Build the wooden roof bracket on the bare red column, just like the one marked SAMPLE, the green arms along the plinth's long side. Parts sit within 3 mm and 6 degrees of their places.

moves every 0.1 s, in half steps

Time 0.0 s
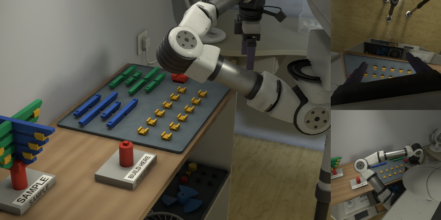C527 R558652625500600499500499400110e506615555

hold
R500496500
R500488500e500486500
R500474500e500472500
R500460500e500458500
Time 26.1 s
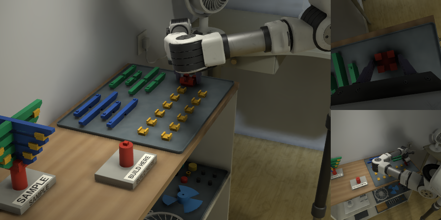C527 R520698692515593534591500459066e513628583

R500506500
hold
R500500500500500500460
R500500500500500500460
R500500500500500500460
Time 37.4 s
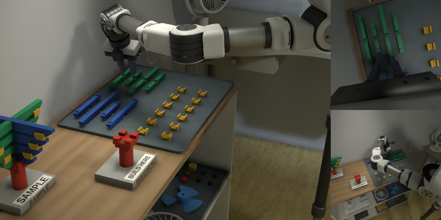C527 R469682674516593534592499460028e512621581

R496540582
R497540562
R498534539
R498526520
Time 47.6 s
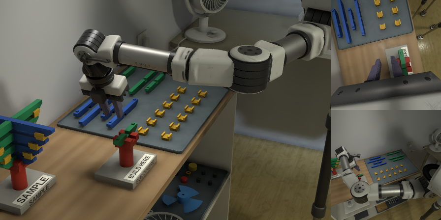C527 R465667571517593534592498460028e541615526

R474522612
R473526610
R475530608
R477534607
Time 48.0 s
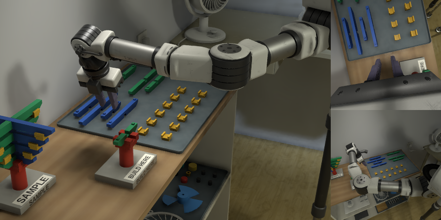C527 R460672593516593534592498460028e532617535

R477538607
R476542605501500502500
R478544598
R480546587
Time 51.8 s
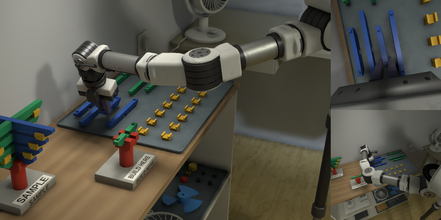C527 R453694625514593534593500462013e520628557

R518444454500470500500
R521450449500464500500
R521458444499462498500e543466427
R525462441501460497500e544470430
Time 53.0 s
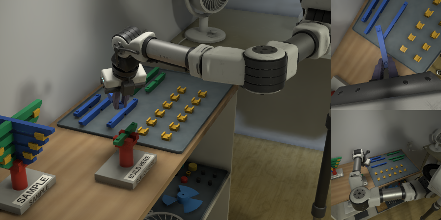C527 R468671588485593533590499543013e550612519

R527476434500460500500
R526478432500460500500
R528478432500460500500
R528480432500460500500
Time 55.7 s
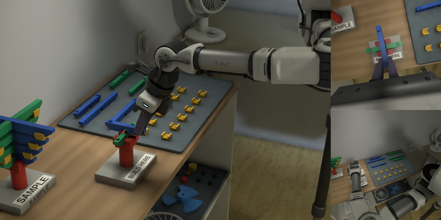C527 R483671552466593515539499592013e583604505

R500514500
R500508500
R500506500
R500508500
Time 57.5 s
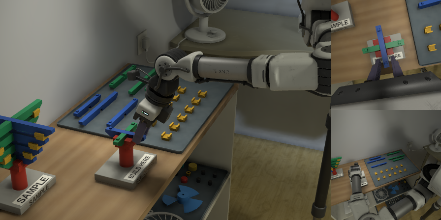C527 R483675552466593515539499592028e583606505

R501476502
R502456506500506500500
R505444515500514500512
R511454526500524500500
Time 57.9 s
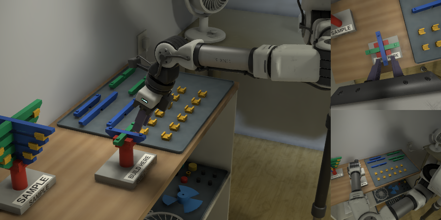C527 R483667554467593517543499590028e583602505

R515474539500534500500
R516494547500540500500
R516504547500540500500
R516512547500540500500
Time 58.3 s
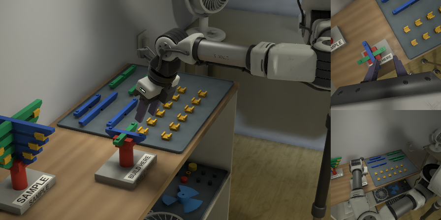C527 R487665563472593525567500575040e582603505

R515516546500540500500
R517520545500540500500
R518524542500540500500
R518524542500540500500
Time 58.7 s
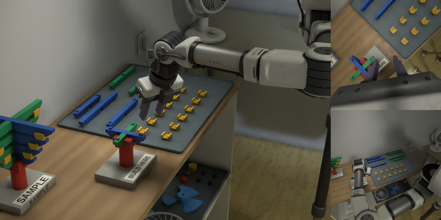C527 R490669572480593532585500553040e578607506

R516526541500540500500
R515526539500540500500
R515528539499540498500
R515528537500540500500
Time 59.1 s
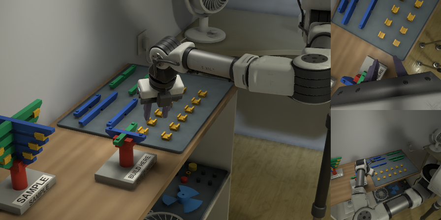C527 R493674580490593536596500528040e573612507

R515528537500540500500
R516530535500540500500
R516530537500540500500
R515532533500540500500
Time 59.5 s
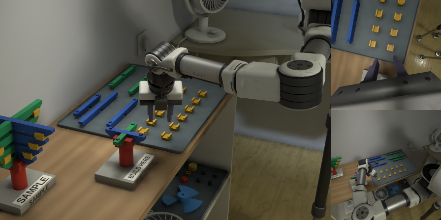C527 R496680587500593538600500500040e567616509

R515532533498540501500
R515534531498540501500
R514536529500540500500
R513540525500538500500
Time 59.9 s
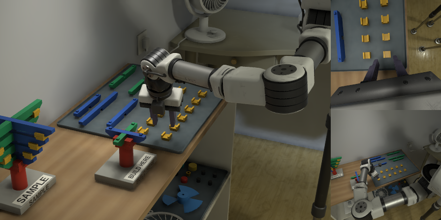C527 R499687593510593536596500473040e561620512

R510540524500532500500
R507532515500520500500
R503524508
R500512500500502500500
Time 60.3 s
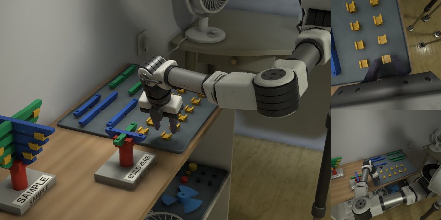C527 R500693596515593534592500461040e557624515

hold
hold
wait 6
R501508502
R503518503
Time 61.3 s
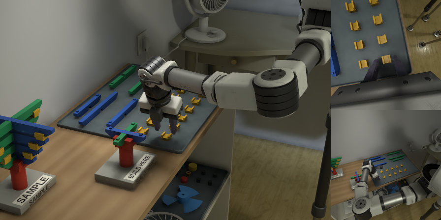C527 R500693595515593534592500461040e557624515

R504524505
R501524504
R501520502
R500514500
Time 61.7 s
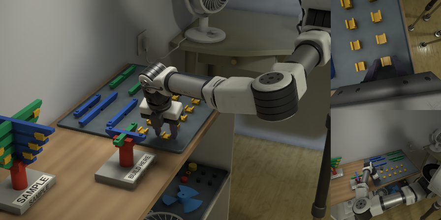C527 R501698596515593534592500461040e557626516

R500508500
hold
hold
R500500500500500500460
hold
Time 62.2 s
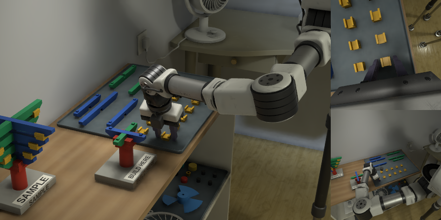C527 R501699596515593534592500461040e557627516

hold
hold
hold
hold
R500498500
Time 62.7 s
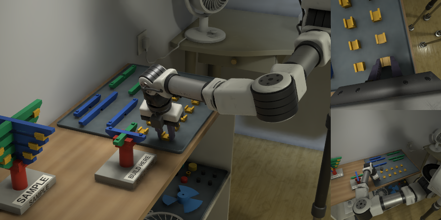C527 R501699596515593534592500461025e557627516

R500490500
R499476498
R496452493e504482494
R489432485e503472495
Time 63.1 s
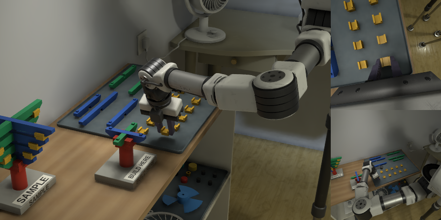C527 R500693595515593534592500461025e557625515

R477416468e506460492
R465414451e508458491
R456418437
R451428430
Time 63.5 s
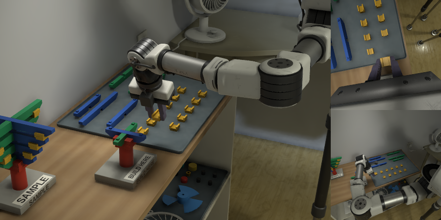C527 R493676585515593534592500461025e558617514

R447438423
R444446422
R445458423
R449472429
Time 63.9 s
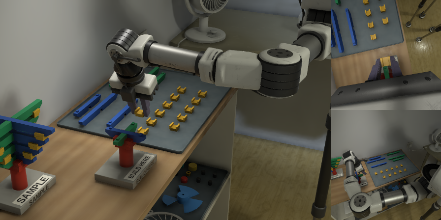C527 R482666570515593534592500461025e557612514

R459490440
R468502454
R483514474
R492516488
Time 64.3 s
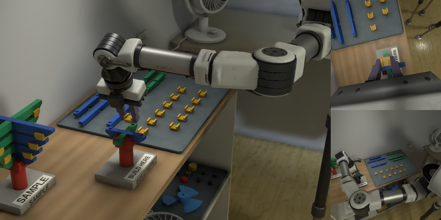C527 R477667562515593534592500461025e554612516

R497512499
hold
hold
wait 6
R505502509
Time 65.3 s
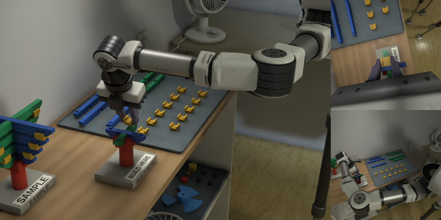C527 R476668562515593534592500461025e554613516

R508504518
R509506522
R509504520
R506504513
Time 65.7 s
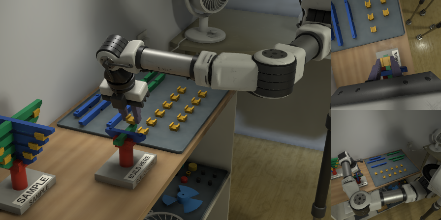C527 R478669565515593534592500461025e554613516

R503506508
R501506502
R500508500
R499506498
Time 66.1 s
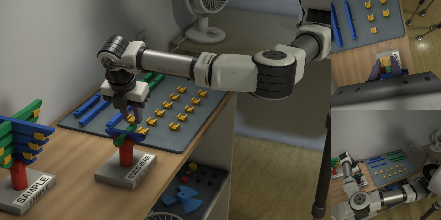C527 R478669566515593534592500461025e554614516

R500506500
R500504500
hold
hold
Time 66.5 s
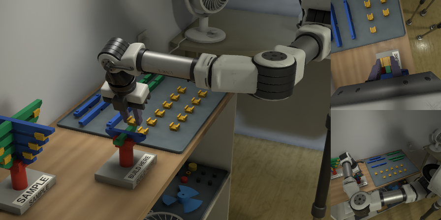C527 R478671566515593534592500461025e554614516

hold
R500500500500500500515
hold
hold
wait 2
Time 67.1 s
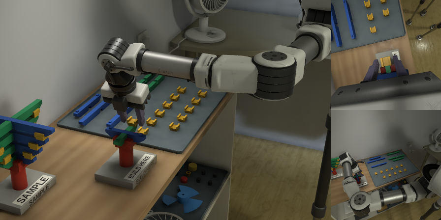C527 R478671566515593534592500461040e554614516

hold
R500494500
R500484500
R501474508
R503468520
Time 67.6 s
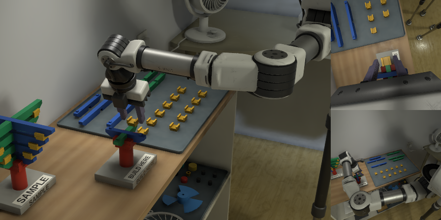C527 R478669566515593534592500461040e554613516

R506478544
R509496571
R511522591
R514540599
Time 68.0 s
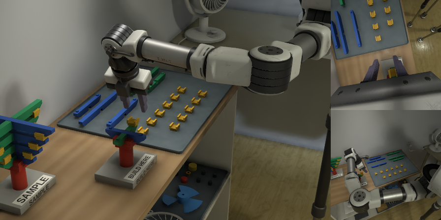C527 R480666577515593534592500461040e551612518

R513554597
R511564591
R509572579
R508576563
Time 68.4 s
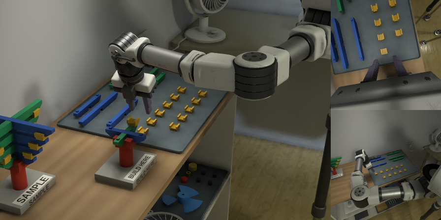C527 R482677595515593534592500461040e545618523

R506570542
R504562526
R502546512
R499532504
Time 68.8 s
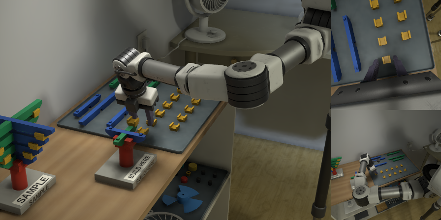C527 R483691603515593534592500461040e542624525

R500518500
hold
hold
hold
hold
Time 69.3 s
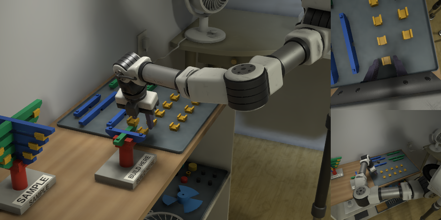C527 R483694603515593534592500461040e542625526

R500500500499500498500
hold
hold
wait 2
R500508500
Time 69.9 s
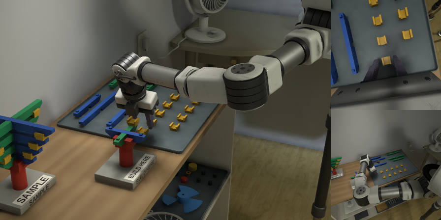C527 R484694603515593534592499461040e542625526

R500516500
R500522500
R499522498
R499518498
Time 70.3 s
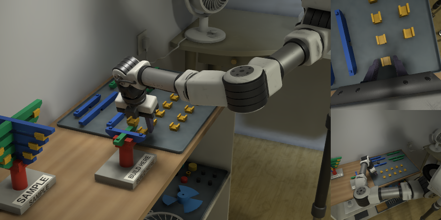C527 R483697603515593534592499461040e542627526

R500512500
R500506500
hold
hold
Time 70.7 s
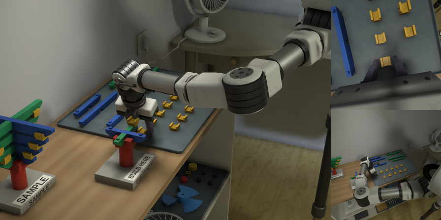C527 R483699603515593534592499461040e542628527

R500500500500500500460
hold
hold
hold
hold
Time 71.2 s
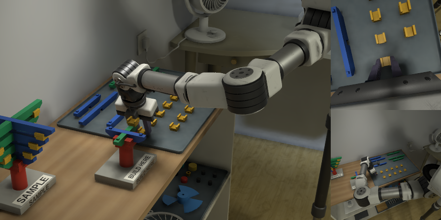C527 R483699603515593534592499461025e542628527

hold
R500494500
R500482500
R499458498
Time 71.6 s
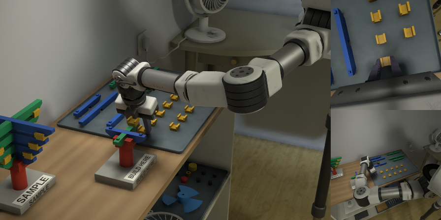C527 R483697603515593534592499461025e542627526

R498432494
R497410484
R492396471
R489396453
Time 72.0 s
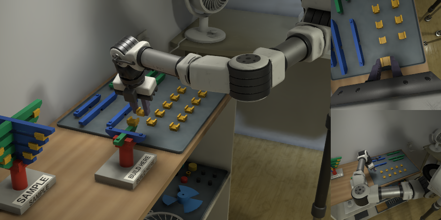C527 R482679599515593534592499461025e543619524

R482404434
R478420417
R476438403
R473458393
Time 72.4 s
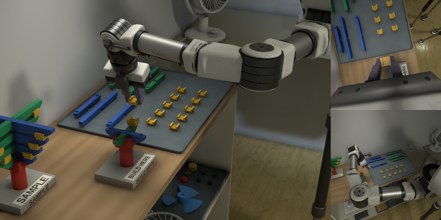C527 R479665585515593534592499461025e548611520

R471472387
R470486386500502500500
R470498384
R471508387
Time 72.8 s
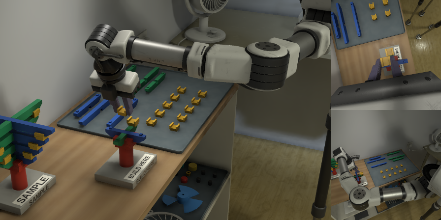C527 R472661559516593534592499460025e550610519

R473516395
R477522413
R483526430
R489524453
